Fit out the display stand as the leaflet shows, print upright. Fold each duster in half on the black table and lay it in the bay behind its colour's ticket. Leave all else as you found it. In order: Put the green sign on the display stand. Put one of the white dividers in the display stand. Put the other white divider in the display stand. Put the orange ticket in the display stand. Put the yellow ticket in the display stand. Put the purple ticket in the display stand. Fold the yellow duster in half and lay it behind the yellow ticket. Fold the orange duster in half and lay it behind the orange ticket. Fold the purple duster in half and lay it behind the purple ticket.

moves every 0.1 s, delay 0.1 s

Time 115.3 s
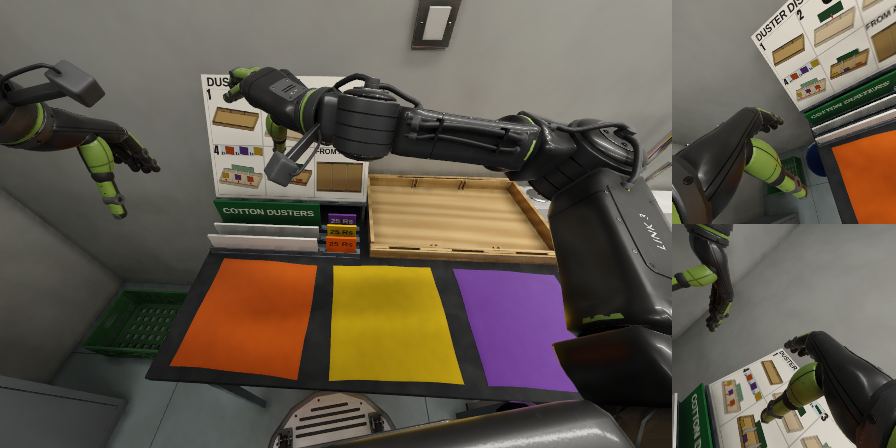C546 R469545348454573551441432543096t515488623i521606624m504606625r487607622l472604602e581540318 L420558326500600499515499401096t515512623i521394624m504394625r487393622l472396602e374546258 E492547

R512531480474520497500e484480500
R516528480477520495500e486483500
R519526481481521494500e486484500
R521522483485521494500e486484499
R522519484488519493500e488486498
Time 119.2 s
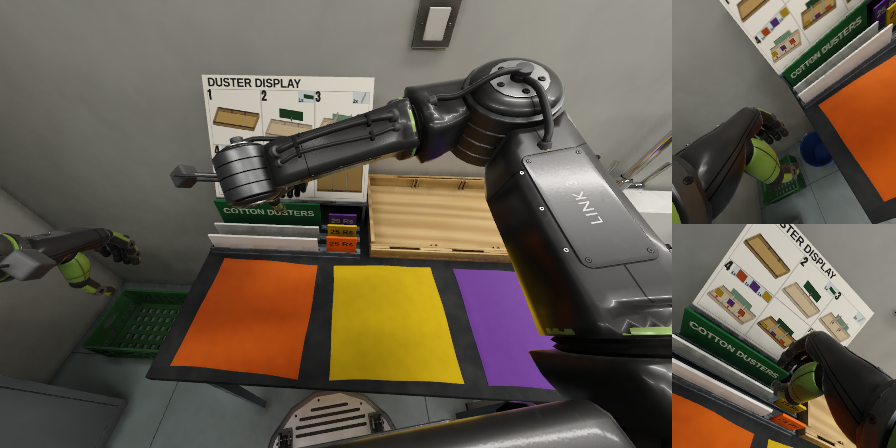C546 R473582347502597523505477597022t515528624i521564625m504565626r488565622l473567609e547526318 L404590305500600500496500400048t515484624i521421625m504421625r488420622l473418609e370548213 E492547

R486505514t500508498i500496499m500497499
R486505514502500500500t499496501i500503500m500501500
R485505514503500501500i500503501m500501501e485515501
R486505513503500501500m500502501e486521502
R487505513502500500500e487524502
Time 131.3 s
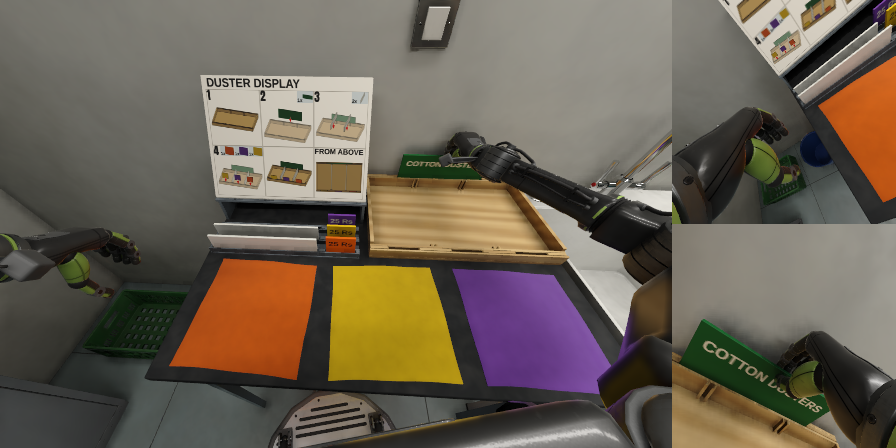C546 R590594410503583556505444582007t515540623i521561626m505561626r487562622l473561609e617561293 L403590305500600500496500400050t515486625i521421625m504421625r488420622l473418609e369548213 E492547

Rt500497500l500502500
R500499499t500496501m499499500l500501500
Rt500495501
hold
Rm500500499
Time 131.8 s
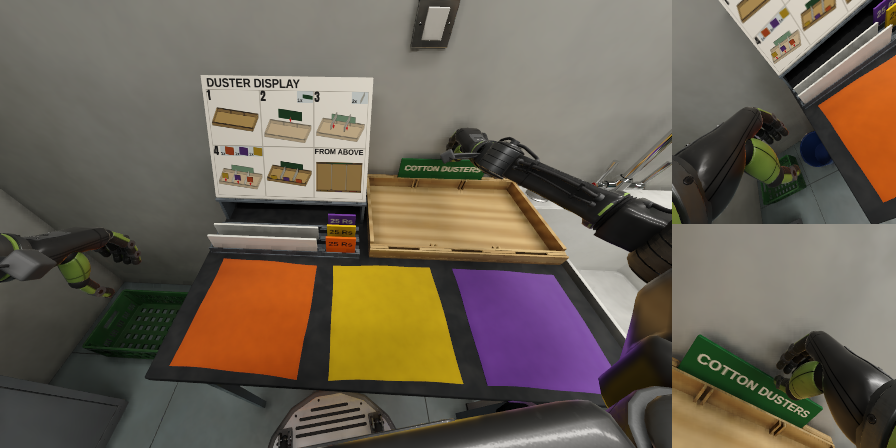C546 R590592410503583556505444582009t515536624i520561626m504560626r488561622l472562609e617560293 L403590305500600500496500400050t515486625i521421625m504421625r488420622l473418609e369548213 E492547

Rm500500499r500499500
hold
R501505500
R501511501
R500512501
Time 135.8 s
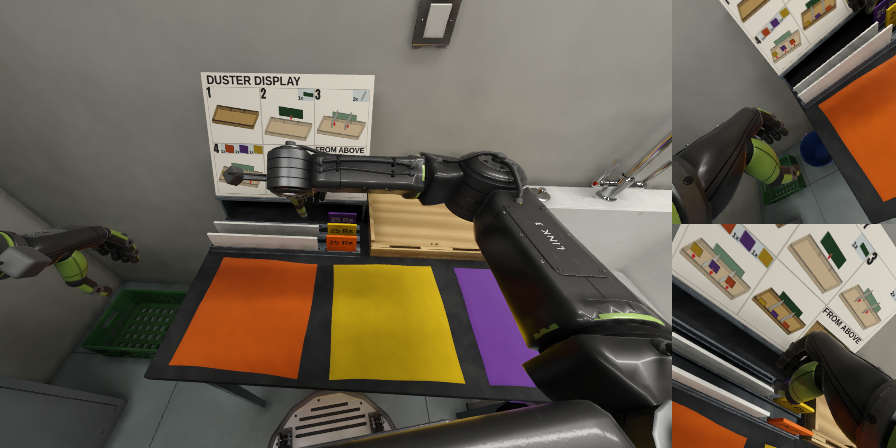C546 R480596355501600509506491599019t515529624i521564626m504564626r488564622l472566609e558554323 L404589305500600500496500400050t515486625i521421625m504421625r488420622l473418609e370548213 E492547

R449503497498499501500e448495494
R457506498498499500500e457493492 Le500497499
R469511498e467495492
R483514499500500501500
R495518499
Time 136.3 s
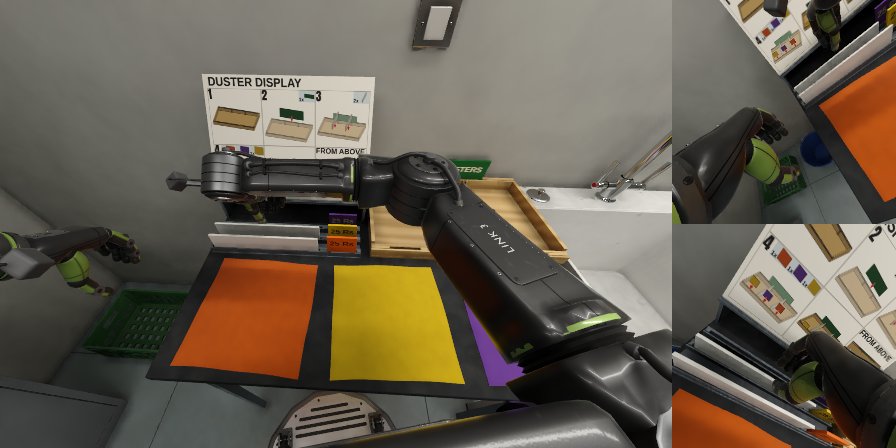C546 R457600354502600505505495600019t515529624i521564626m504564626r488564622l472566609e534552320 L404590305500600500496500400050t515486625i521421625m504421625r488420622l473418609e370547213 E492547

R500510499
hold
hold
R501499499
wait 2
R502499500
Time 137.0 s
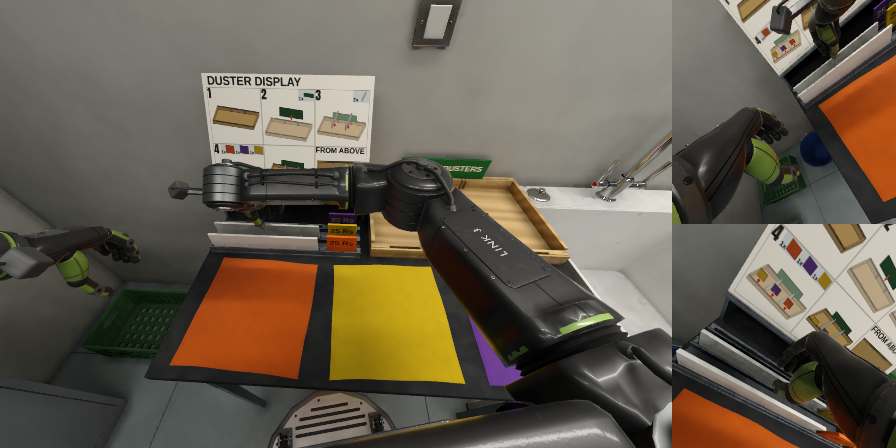C546 R456604354501600505505495600019t515529624i521564626m504564626r488564622l472566609e532555319 L404590305500600500496500400050t515486625i521421625m504421625r488420622l473418609e370548213 E492547

hold
R502499499
hold
hold
R501508499
R501517499
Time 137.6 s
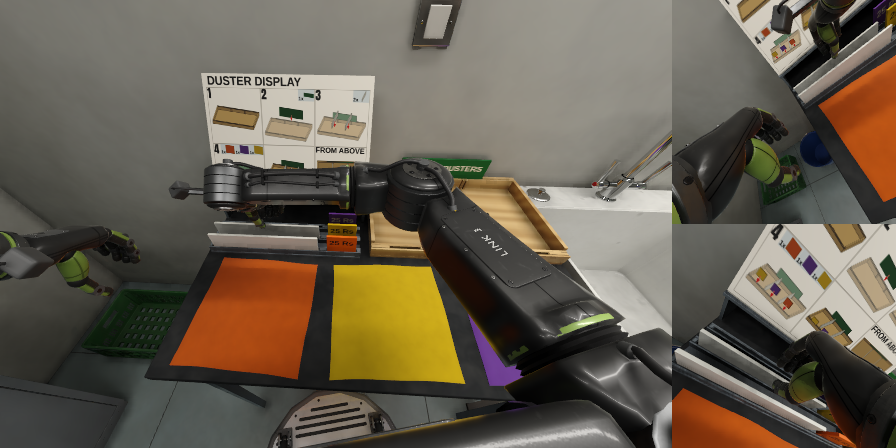C546 R457605354501600505505495600019t515529624i521564626m504564626r488564622l472566609e532555319 L404590305500600500496500400050t515486625i521421625m504421625r488420622l473418609e370548213 E492547

R501520499
R501517499
R502510498
R502503499
hold
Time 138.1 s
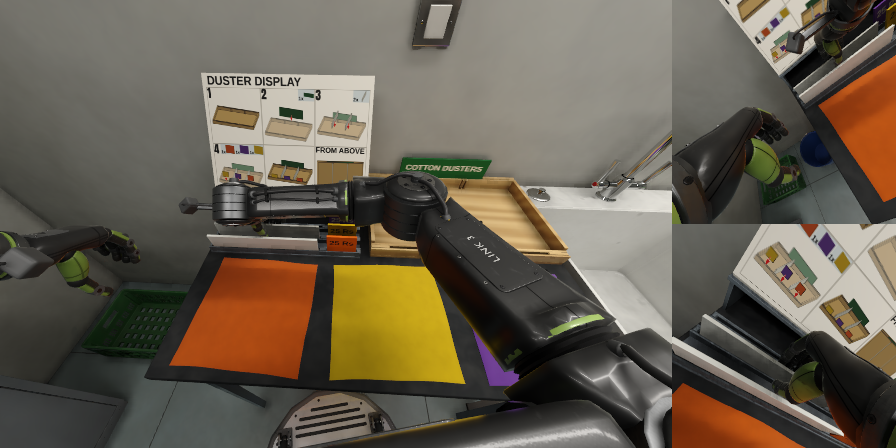C546 R457613354501600505505495600019t515530624i521564626m504564626r488564622l472566609e532560319 L404590305500600500496500400050t515486625i521421625m504421625r488420622l473418609e370548213 E492547

R501499499
Rt501501500i500493500m500493500
Rt502514499
Rt502519498
Rt501511499
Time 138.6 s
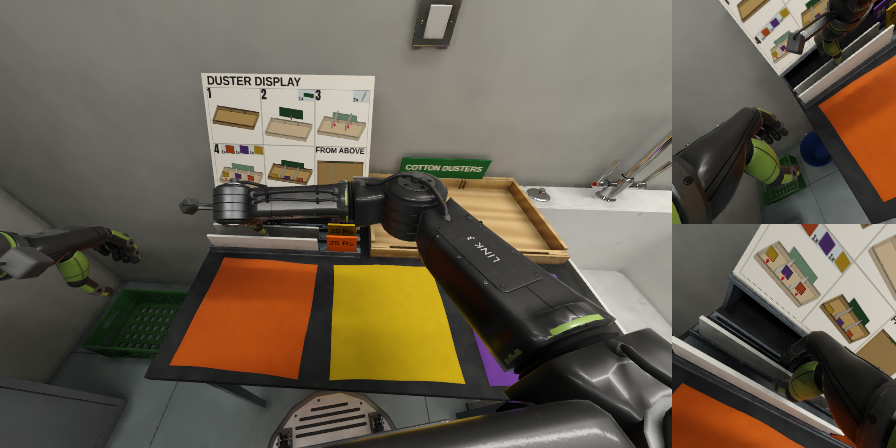C546 R457614354501600505505495600007t516537624i521558626m504558626r488564622l472566609e532560319 L404590305500600500496500400050t515486625i521421625m504421625r488420622l473418609e370548213 E492547

Ri500497499m499497499
Rt500502499i500495498m499495498
Rt499503498i500493497m499494496
Rt499504497i500493497m500493496
Rt499506497i500493497m501493496
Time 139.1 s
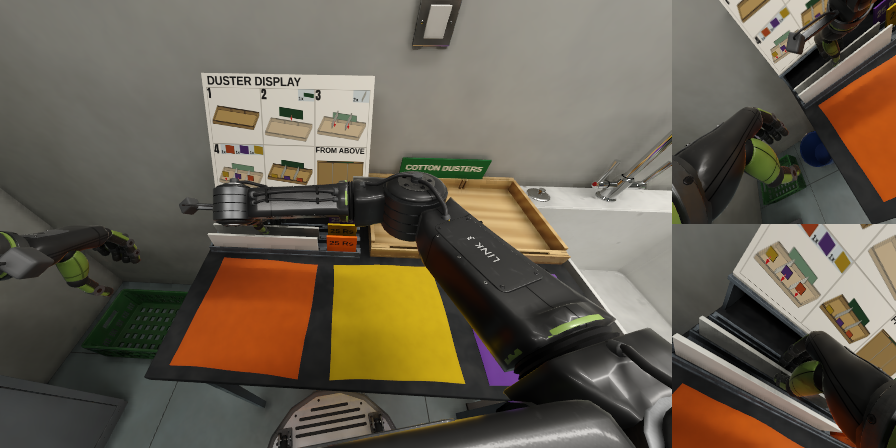C546 R457614354501600505505495600002t516539624i521557625m503557625r488564622l472566609e532560318 L404590305500600500496500400050t515486625i521421625m504421625r488420622l473418609e370548213 E492547

Rt499508497i500494498m502494497
hold
hold
R501487498
R501474498
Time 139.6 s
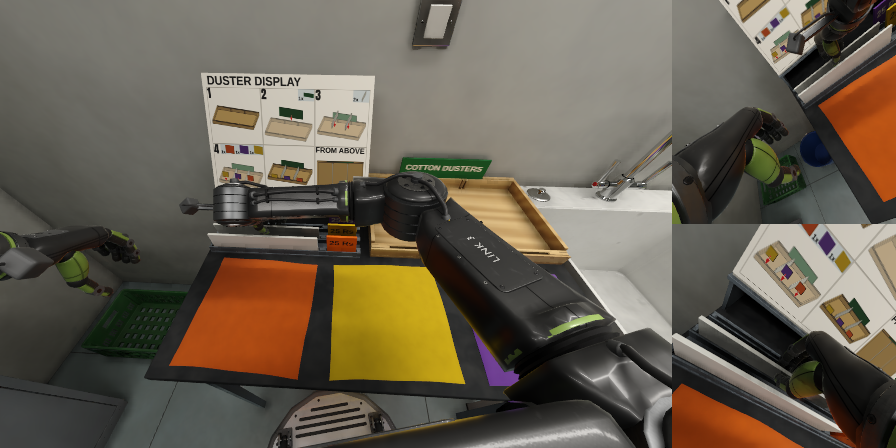C546 R457613353501600505505495600002t515540623i522556625m505557625r488564622l472566609e532560318 L404590305500600500496500400050t515486625i521421625m504421625r488420622l473418609e370548213 E492547

R501460499e499478501
R504455499500501500500e500473501 Le500498499
R514460498500503500500i499502501m499502502
R526471496500505500500i498502501e518481505
R539482495500508500500i498502501m498502502e529480506 Le500499499
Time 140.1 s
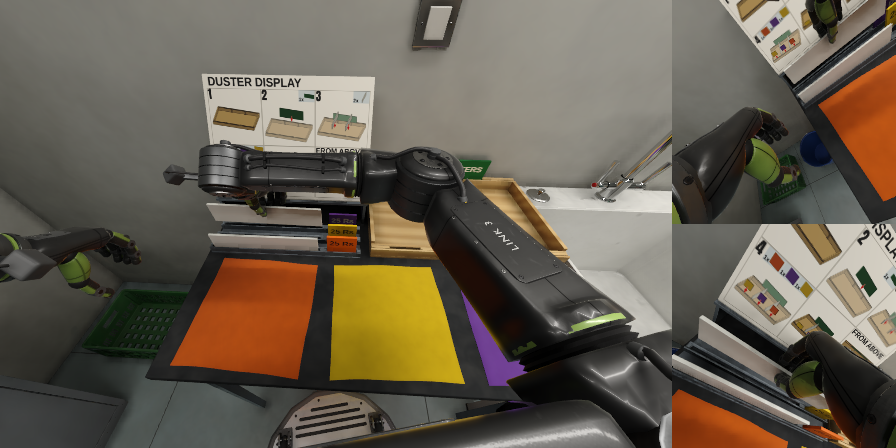C546 R461595353501600505508495600003t515540623i521558626m504558626r488564622l472566609e535551320 L404590305500600500496500400050t515486625i521421625m504421625r488420622l473418609e370548213 E492547

R550494494500510500500i499499500e536487506
R555501493500511499500i500495499m500496499
R555499492500511499500i501493498m501494497e541492502
R555500492500511500500e541481499
R555500492500511500500e540477496
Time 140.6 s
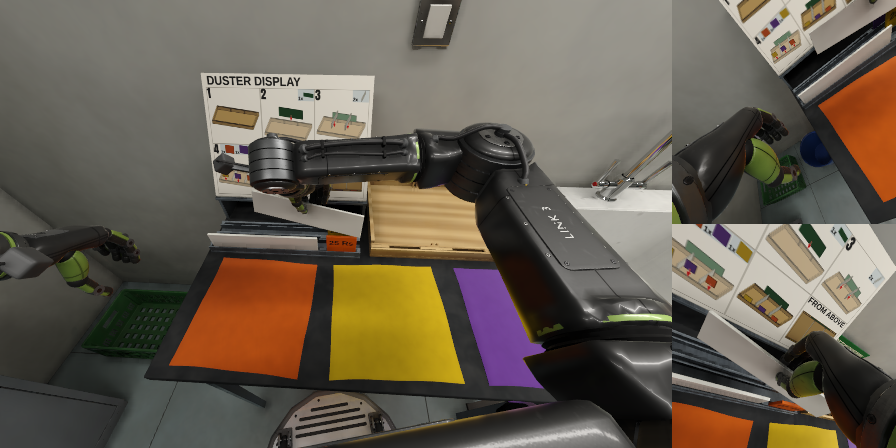C546 R487591350502600506526494596002t515542623i520559626m503558626r488564622l472566609e554544322 L404589305500600500496500400050t515486625i521421625m504421625r488420622l473418609e370548213 E492547

R556499493500511499500t500506498e539476493
R556501493500511499500i500496499m500497499e539485491
R555499493500511499500e540486488
R555500492500511499500e539487486
R555499492500511499500t500507497e540491484
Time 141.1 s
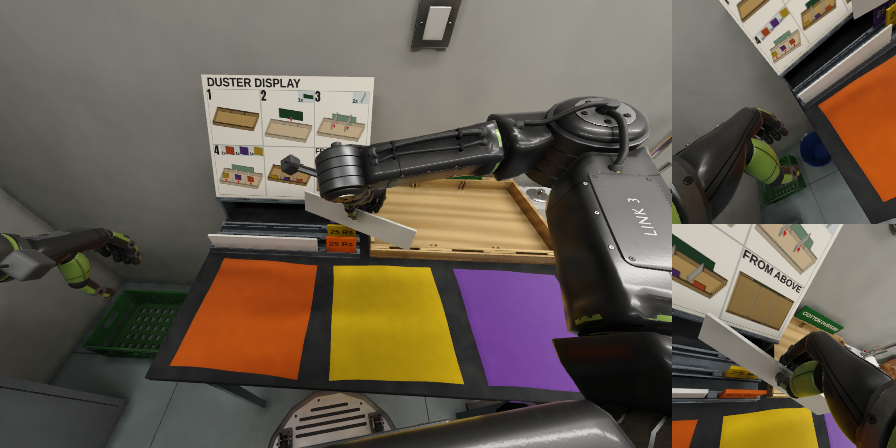C546 R516592346504600506545493589002t515541623i521558626m503558626r488564622l472566609e577534318 L404590305500600500496500400050t515486625i521421625m504421625r488420622l473418609e370547213 E492547

R555499493500511500500e540499482
R555500493500511500500e542502479
R555500493500511499500
R554499493500511499500
R553499494501511499500
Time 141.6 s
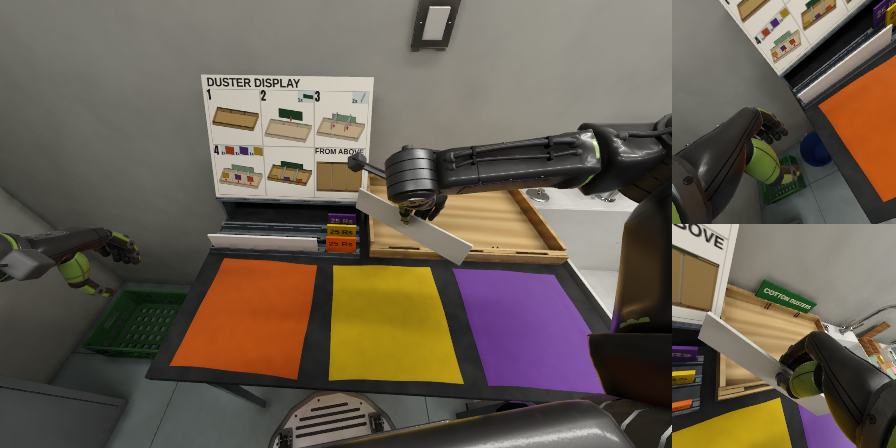C546 R546593342505600506563492578002t515542623i521559626m503558626r488564622l472566609e599534308 L403590305500600500496500400050t515486625i521421625m504421625r488420622l473418609e369548213 E492547

R550499499501512499500
R547500505500514500500e524504477
R543500512500516500500
R539500518500517499500
R537500522500518499500
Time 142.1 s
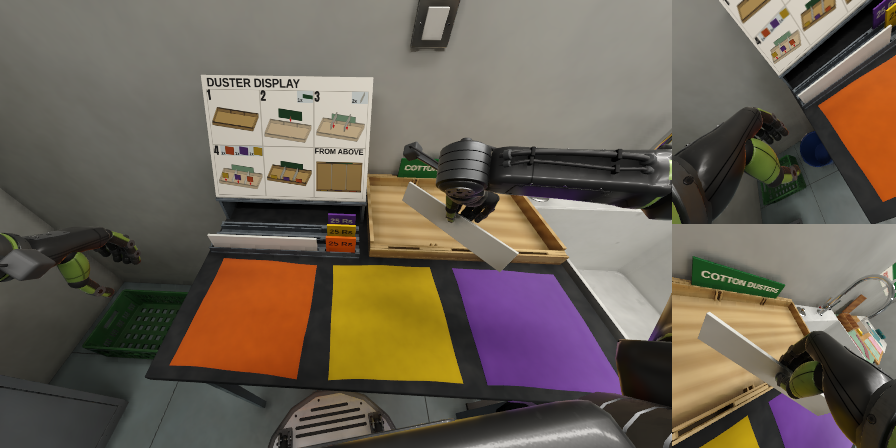C546 R571593345507600505580492559002t515542623i521559626m503558626r488564622l472566609e615537295 L403590305500600500496500400050t515486625i521421625m504421625r488420622l473418609e369548213 E492547

R536500525500518500500
R535500526501518500500
R534500526501519500500e494500507
R534500525500519499500e491499510
R534499525500518499500e489500512
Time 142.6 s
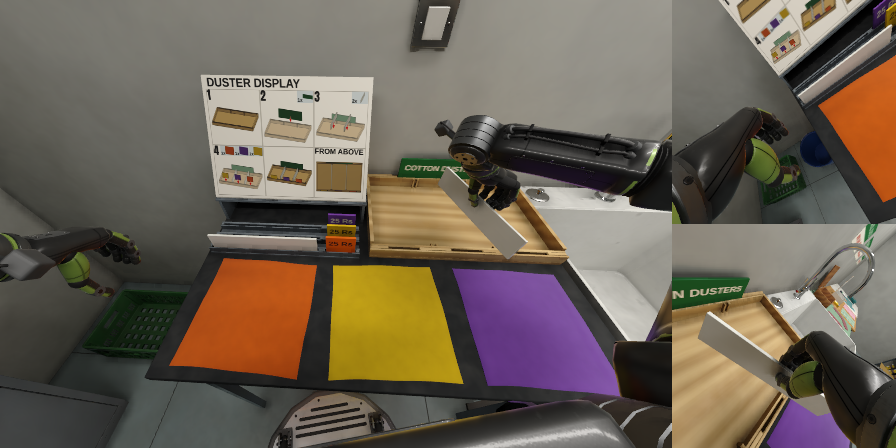C546 R590594359508600502596492528002t515542623i521559626m503558626r488564622l472566609e615539295 L403590305500600500496500400050t515486625i521421625m504421625r488420622l473418609e369548213 E492547

R533500525501518499500e488500512
R531500524501517500500
R523505519501512500500
R514510513501507499500
R506514509501504499500
